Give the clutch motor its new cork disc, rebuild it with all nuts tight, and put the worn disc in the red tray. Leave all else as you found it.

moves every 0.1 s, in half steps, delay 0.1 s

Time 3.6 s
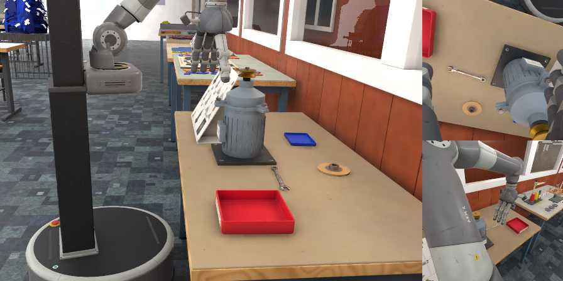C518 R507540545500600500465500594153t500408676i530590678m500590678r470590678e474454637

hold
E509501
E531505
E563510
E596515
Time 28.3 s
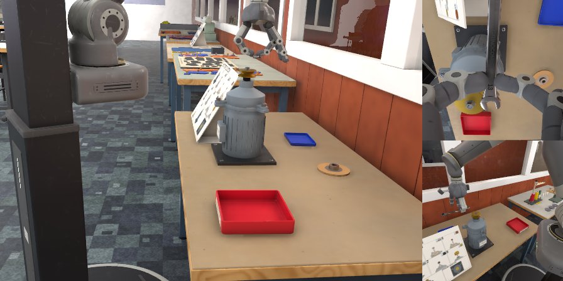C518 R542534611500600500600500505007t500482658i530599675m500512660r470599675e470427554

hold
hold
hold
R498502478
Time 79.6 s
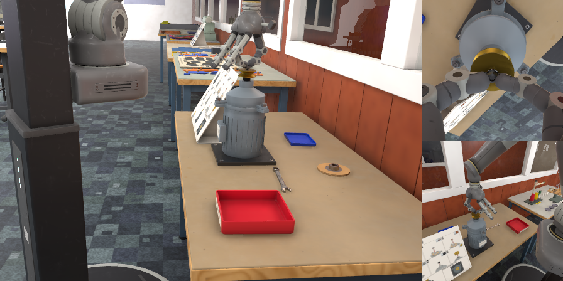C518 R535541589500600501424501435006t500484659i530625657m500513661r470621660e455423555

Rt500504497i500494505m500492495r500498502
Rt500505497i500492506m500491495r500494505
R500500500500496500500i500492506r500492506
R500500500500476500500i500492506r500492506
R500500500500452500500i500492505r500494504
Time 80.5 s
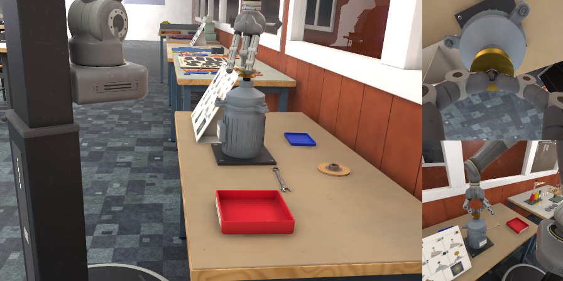C518 R535541588500600501478501403006t500484658i530607670m500513660r470607671e458422552

R500500500500400498500i500492504r500495502
R500500500500402498500i500492504r500497501
R500500500500402500500i500494503r500500499
R500500500500400500500r500496502
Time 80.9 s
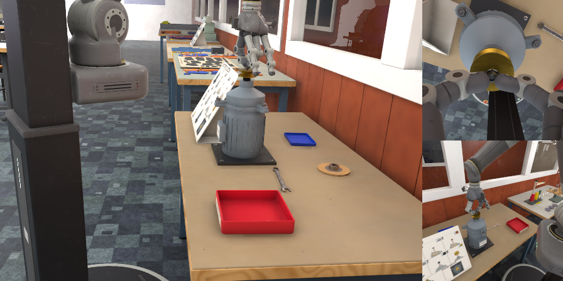C518 R535541589500600501552500414006t500484658i530597675m500513660r470602673e460421548

R500500500500400500500r500494503
R500500500500402500500
R500500500500402500500
R500500500500400498500r500497501
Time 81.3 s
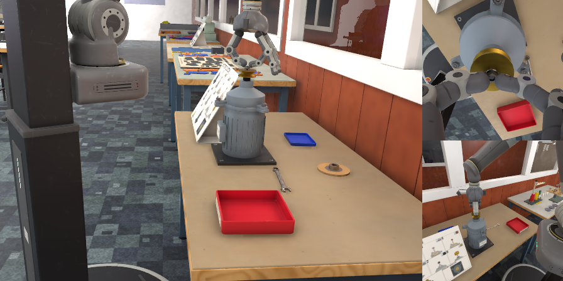C518 R535541589500600500594500466006t500484658i530595676m500513660r470598675e463421545

R500500500500402498500
R500500500500402500500
R500500500500400500500
R500500500500400500500
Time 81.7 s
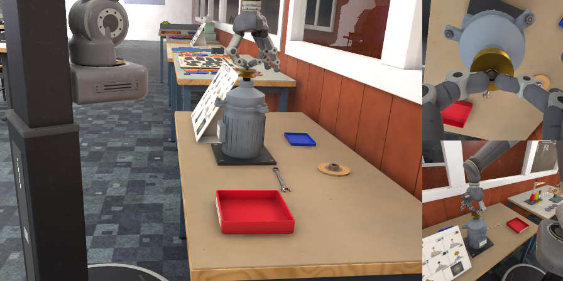C518 R535541589500600500587500549006t500484658i530595676m500513660r470595676e465420542

R500500500500402500500
R500500500500402500500
R500500500500400500500
R500500500500400500500
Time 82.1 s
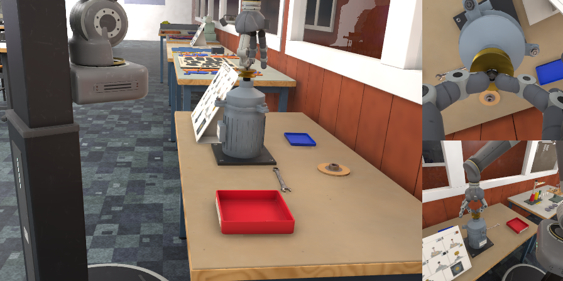C518 R535541589500600500537500593006t500484658i530595676m500513660r470595676e467420539

R500500500500402500500
R500500500500402500500
R500500500500400500500
R500500498500402500500
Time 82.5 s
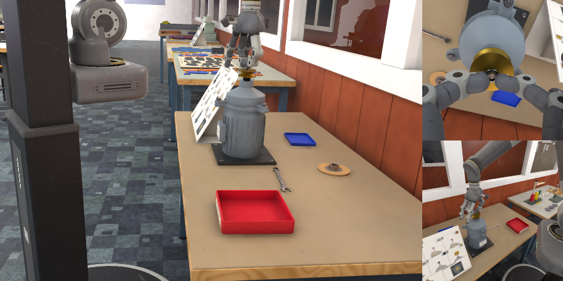C518 R535541589500600500462500593006t500484658i530595676m500513660r470595676e469420536

R500500498500402500500
R500500500500406500500t500504497m500493497
R500500500500442500500t500502499m500497499
R500500500500486500500t500499500m500501500
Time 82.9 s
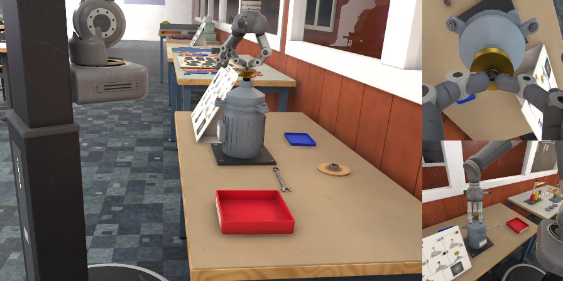C518 R534541589500600500407500537006t500484658i530595676m500513660r470595676e471421533

R500502500500522500500t500498500m500502500
R500502500500550500500t500496500m500504500
R500500500500574500500
R500498500500590500500i500504498m500503500r500504498
